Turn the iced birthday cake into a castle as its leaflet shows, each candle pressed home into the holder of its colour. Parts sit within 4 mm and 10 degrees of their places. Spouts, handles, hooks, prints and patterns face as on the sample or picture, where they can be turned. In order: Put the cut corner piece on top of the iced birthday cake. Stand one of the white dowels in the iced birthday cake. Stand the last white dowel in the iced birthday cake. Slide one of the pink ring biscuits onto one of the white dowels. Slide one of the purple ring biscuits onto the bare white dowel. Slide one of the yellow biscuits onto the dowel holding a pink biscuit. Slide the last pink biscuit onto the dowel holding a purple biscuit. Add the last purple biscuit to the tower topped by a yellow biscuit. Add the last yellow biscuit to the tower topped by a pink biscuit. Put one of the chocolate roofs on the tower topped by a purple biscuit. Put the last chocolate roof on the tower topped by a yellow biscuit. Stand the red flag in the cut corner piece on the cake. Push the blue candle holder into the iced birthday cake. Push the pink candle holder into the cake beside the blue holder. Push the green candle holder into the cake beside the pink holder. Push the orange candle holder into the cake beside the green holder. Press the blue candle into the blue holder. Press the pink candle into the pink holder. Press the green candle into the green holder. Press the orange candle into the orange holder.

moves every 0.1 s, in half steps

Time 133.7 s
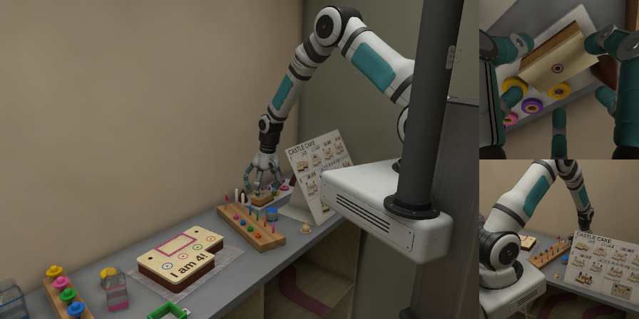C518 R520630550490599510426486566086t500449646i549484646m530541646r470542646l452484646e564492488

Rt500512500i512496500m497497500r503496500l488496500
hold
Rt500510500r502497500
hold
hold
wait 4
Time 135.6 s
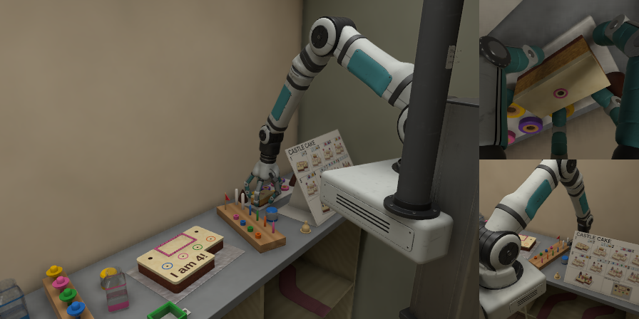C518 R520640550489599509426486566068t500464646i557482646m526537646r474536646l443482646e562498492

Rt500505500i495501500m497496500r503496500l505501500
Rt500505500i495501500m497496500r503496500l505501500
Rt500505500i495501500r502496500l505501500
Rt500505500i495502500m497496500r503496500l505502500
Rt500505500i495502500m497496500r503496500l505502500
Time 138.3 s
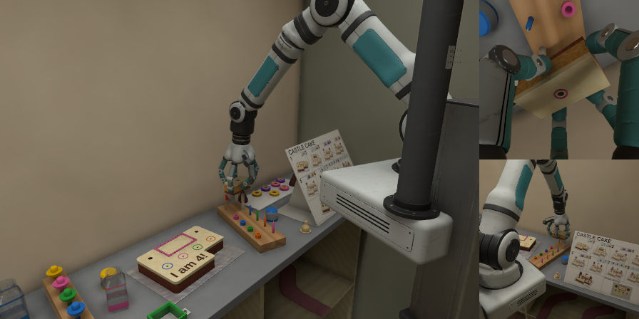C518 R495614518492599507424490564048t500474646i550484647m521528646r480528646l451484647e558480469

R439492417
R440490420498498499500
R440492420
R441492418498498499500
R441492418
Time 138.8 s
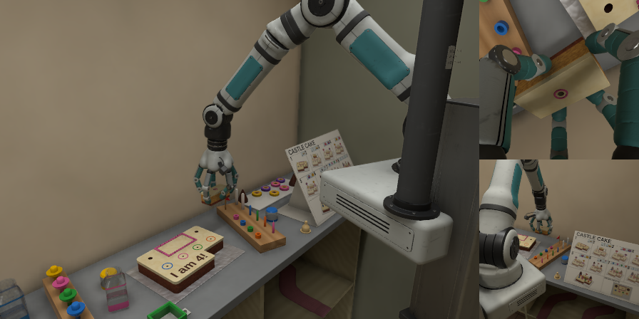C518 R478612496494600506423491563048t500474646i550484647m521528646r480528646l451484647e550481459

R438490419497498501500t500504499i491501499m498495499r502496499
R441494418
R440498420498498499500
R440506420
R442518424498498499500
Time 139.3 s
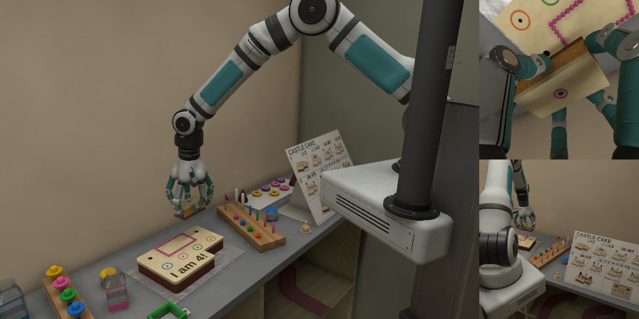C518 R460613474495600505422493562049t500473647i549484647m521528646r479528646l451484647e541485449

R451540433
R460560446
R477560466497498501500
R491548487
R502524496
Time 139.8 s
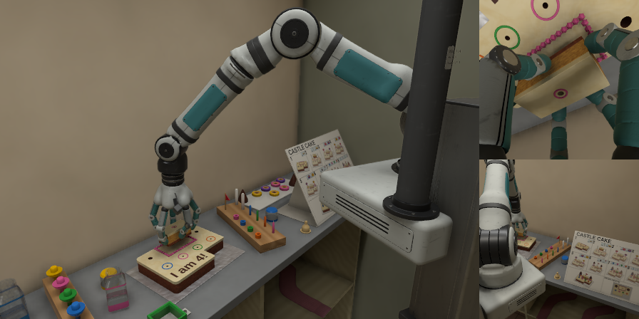C518 R452627464496600503421495561049t500473647i549484647m521528646r479528646l451484647e531497445

R505506498500500500500
R503496499
hold
R503498499501500503500
R503504499507500508500
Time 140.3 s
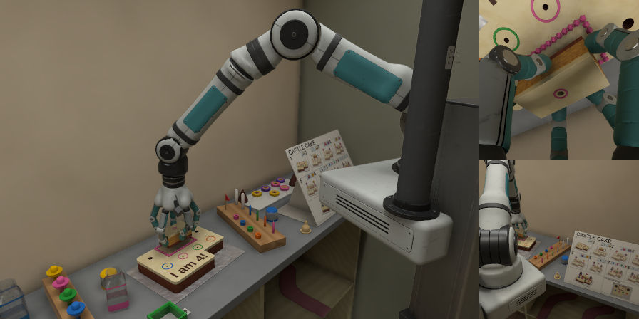C518 R452628464494600504421493561049t500473647i549484647m521528646r479528646l451484647e531497445

R504508497512500513500
R505510496506500510500
R504512497
R502512501
R502508501
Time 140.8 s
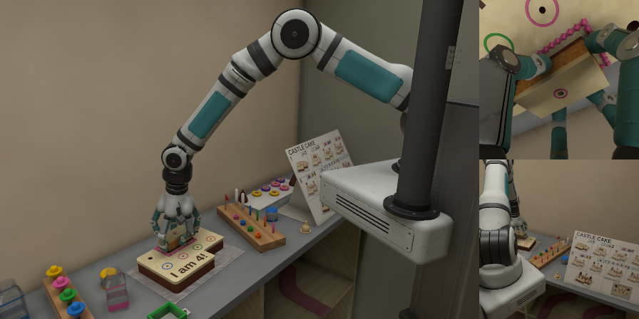C518 R452632464489599508422486561049t500473647i549484647m521528646r479528646l451484647e531497444

hold
Rt500505498m498496499r501495499
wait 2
Rt500498499i504499500m501502500r499502500l496499500
hold
Rt500498499i504498500l496499500
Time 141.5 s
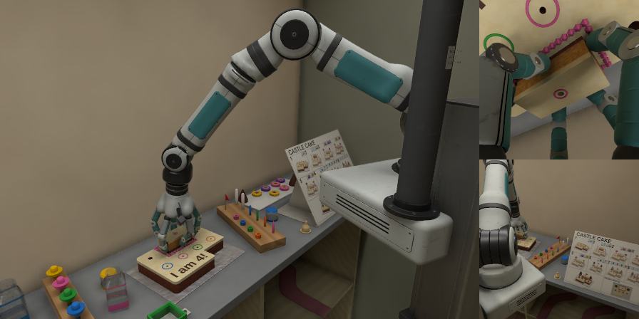C518 R452632464489599508422486561052t500471646i552483647m522530646r478530646l448483647e531497444

Rt500498499i504498500m502501500r499502500l496499500
Rt500498499i504498500m502502500r499502500l496499500
Rt500496500i504499500r498502500l496498500
Rt500495501i504499500m501503500r498502500l496498500
Rt500495501i504499500m501503500r498503500l496499500
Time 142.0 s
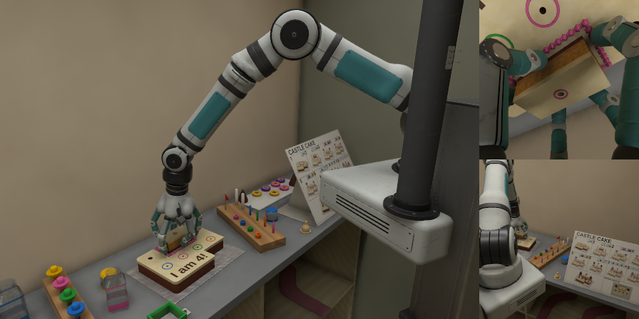C518 R452632464489599508422486561060t500466646i557481647m524533647r476532646l443481647e531497444

Rt500495501i504499500m502503500l496499500
Rt500495501i504499500r498503501l496499500
Rt500495501i504499500m502503501l496499500
Rt500496500i504499500m502503500r498503500l496499500
R503494499t500502500i498501500m499498500r502498499l502501500
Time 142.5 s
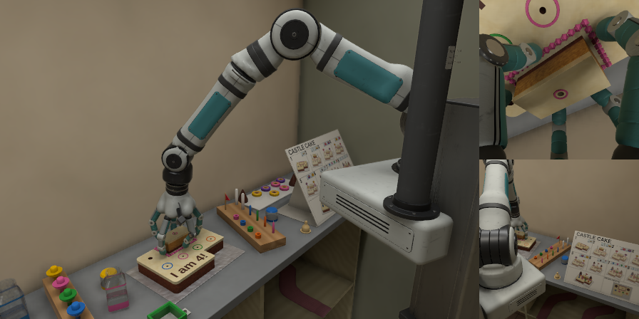C518 R452632464489599508422486561071t500460647i563479647m526536647r474536647l437480647e531497444

R503474499502502501500t500507500i494502500m496494500r504494500l506502500
R506452501500504500500t500510500i490503500m494491500r506491500l510503500
R517436515498508499500t500511500i489504500m493491500r507490500l511503500
R530434538496514498500t500510500i489504500m493491500r507490500l511503500
R548452560496520498500t500505500i489504500m493491500r507491500l511504500
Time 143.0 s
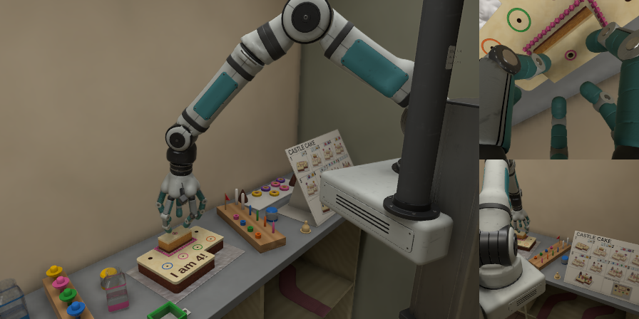C518 R457618470490599508427488567041t500474647i549484647m518525647r483524647l451484647e537489445

R559474573497522496500t500504500i489503500m496495500r504495500l511504500
R565490580496520495500i489503500m497495500r503497500l512504500
R565496580495520497500t500501500i489504500l512504500
R566498581496522498500i489504500l511504500
R566498581497520496500i488504500l511503500
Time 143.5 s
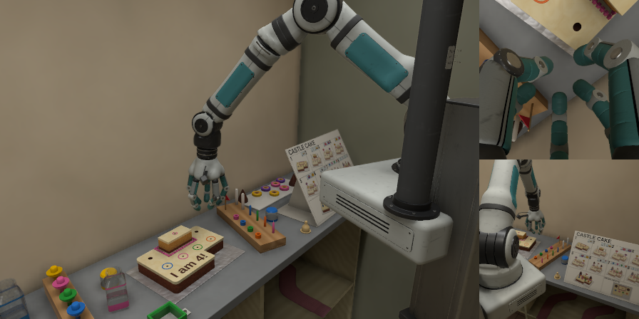C518 R474616492494600505442492581031t500476647i533489647m514519647r486520647l468490647e545484456

R565498580497520496500i488504500l511503500
R565500580497522496500t500502499i498501499m498497498r502497498l503501499
R565498580497522496500t500506498i496501497m495494496r505493496l505502497
R566498581496520495500t500499500i496501500m500501500r499500500l503501500
R565498580496520495500t500498501i496501501r498502501
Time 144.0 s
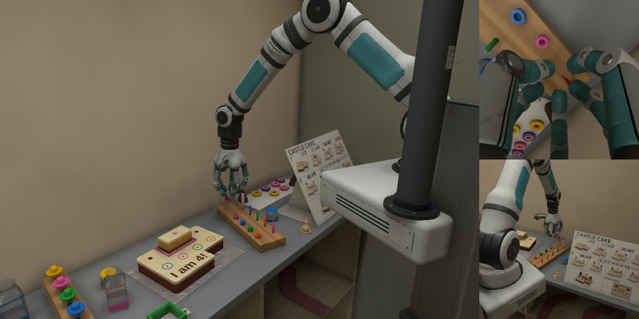C518 R492617514498600502459498591025t500478646i524492646m512516645r488516645l476492646e552484467

R562502576496520498500
R549506559498516499500
R534510540499510497500
R518508518501506498500
hold
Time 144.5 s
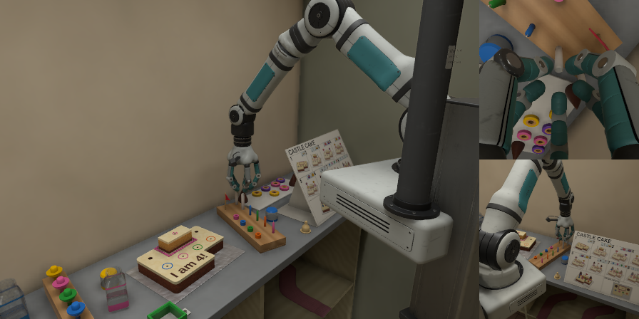C518 R501619526500600500469500595030t500476647i522493647m514519647r486519646l477493647e556486475

hold
hold
R503512499t500502500i498501500m499498500r501499500l502501500
R503528499t500505500i495502500m497496500r503496500l505502500
R503536499t500505500i495502500m497495500l505502500
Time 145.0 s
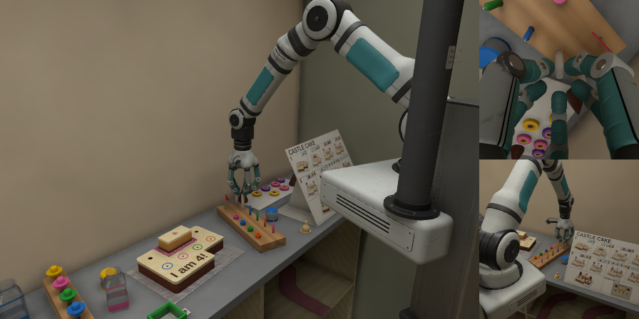C518 R501623526500600500469500595025t500480647i520494647m512517647r488517647l480494647e554488476

R503534499t500505500i494502500m497495500r503496500l506502500
R503522499t500505500i494502500m497495500r503496500l506502500
R503510499t500505500i494502500m496495500r503496500l506502500
Rt500506500i494502500m496495500r503496500l506502500
Rt500506500i494502499m496495499r503496500l506502499
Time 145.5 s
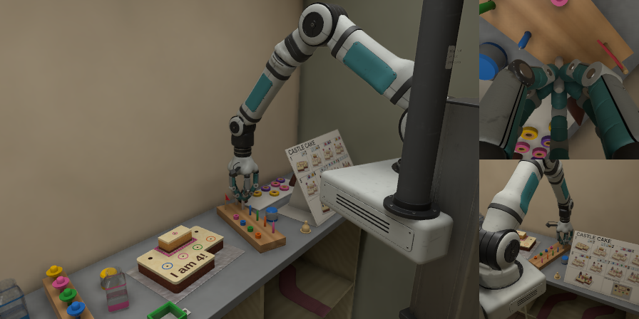C518 R501628526500600500469500595010t500487647i512496648m507510648r492511647l487496648e553491478

Rt500506500i493502499m496495499r503496500l507502499
Rt500501499i498500499m499498499r503495500l502500499
Rt500505497i493502496m495493496r504495497l508502496
Rt500511493i485505490m491486490r508488491l515505490
Rt500517490i478507485m486481485r512483485l522507485
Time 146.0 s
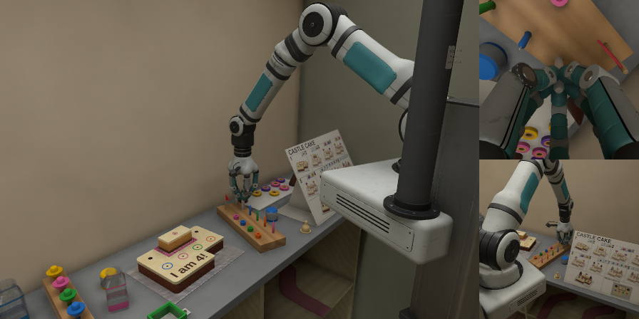C518 R501628526500600500469500595006t500489647i510497647m506509647r493509647l489497647e553491478

R503494499t500517490i478507484m486481484r513483485l522508484
R503478499t500516490
R503456499500498500500l522507485
R502432496500494500500i479506485
R496416491500488500500
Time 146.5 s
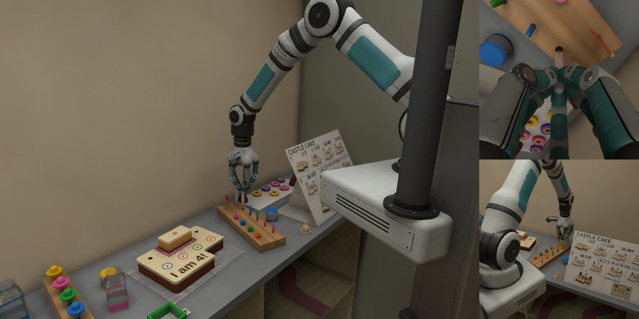C518 R501617526500600500466499594005t500490647i510497647m506509647r493509647l490497647e555486475

R479416471500484500500
R463428450500480500500
R448450431500480500500
R439472422498480499500
R434490417498480499500
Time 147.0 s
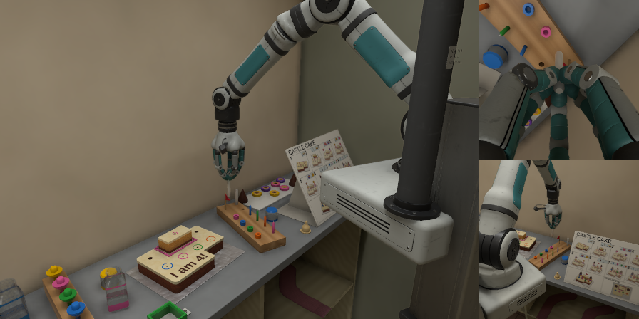C518 R487603509500600500449500586005t500490647i510497647m506509647r493509647l490497647e556479464

R434496417500478500500
R437500416499478502500
R437502416499480502500
R438512419500480500500
R443524426500480500500
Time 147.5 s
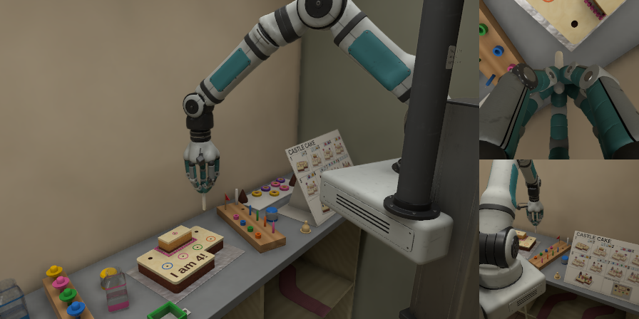C518 R469605487501600501433500574005t500490647i510497647m506509647r493509647l490497647e547482455

R463538450499484502500
R481540475499488502500
R496524491
hold
Ri479506486m488480484l521507485
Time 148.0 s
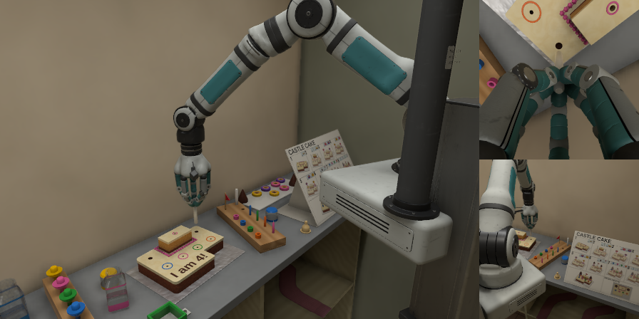C518 R465612482500600500428500569005t500490647i510497647m506509647r493509647l490497647e541487453

hold
R503500499
R502510501
R502520501
R504524500
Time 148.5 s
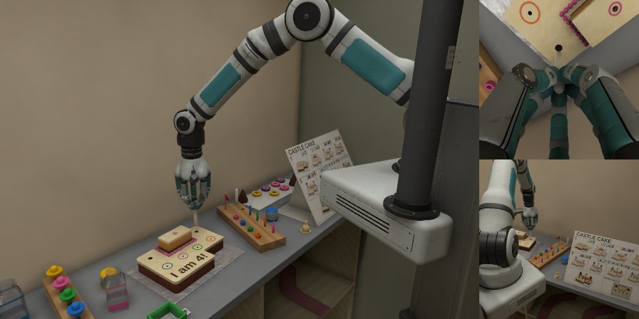C518 R465615482500600500428500569005t500490647i510497647m506508647r494509646l490497647e540488454

R504524500
R503522499
R503522499
R504524497
R504524497
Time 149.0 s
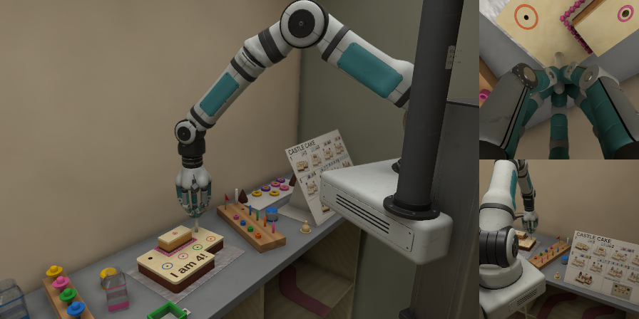C518 R465622482500600500428500570005t500490647i510497647m506508647r494509646l490497647e537492455

R504528497
R504530497
R504524497
R505516498
R504510500
